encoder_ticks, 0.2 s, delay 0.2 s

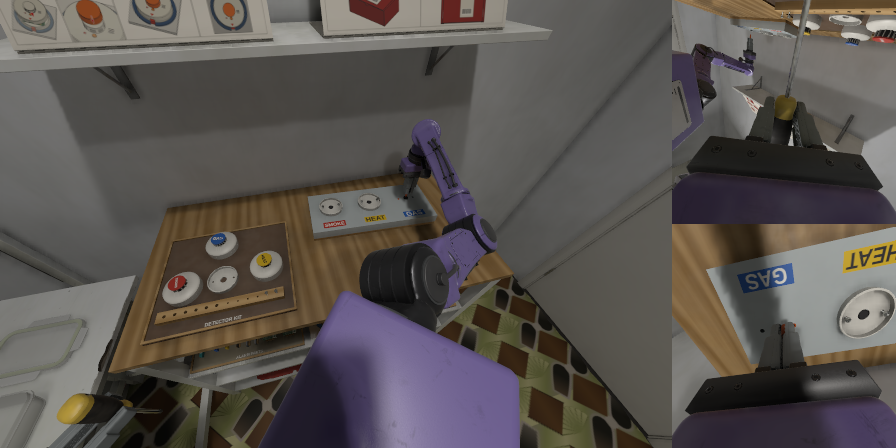R joints 134 129 78 79 -69 -137 52, 145 -757 108, 1 1 -100, 78 62 2, 7. L joints 79 74 76 122 14 -47 -103, 396 81 193, 1 -100 -6, 100 1 0, 28. Torso joints 804. Base. Head -62 49. Camera 86 -69 647, 30 -58 -76, -89 -46 0
3572,3514,2935,2950,1264,494,2640,7,2948,2884,2913,3433,2207,1510,877,28,804,0,0,2048,1337,2606

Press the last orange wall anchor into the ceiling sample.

3632,3475,2924,2800,1140,565,2485,0,2949,2885,2913,3434,2207,1509,878,0,804,0,0,2048,1337,2606
